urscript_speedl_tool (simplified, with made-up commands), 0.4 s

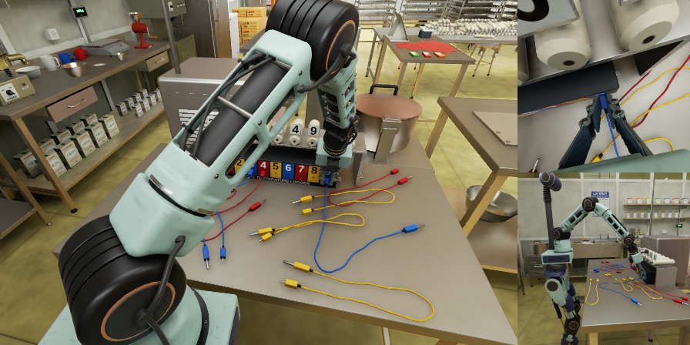R 217 560 696, 8 93 36, 98 1 -22, 14. Base. Camera 1465, -2 60 80, 100 3 0

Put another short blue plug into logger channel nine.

speedl(in_tool([-0.001, 0.000, 0.000, -0.01, 0.00, 0.00]), a=5)
rq_move(255)
set_base([-0.001, 0.000, -0.001])
